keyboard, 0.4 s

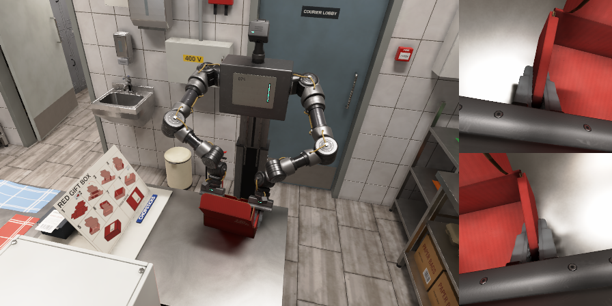R -61 1010 980, -16 84 -52, -96 0 28, 9. L 161 1019 918, -15 86 -50, -96 0 28, 10. Base. Camera 1930, 2 57 82, 100 -4 0

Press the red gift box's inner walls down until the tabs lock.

R> r1 z40 L> d1 f2 z40
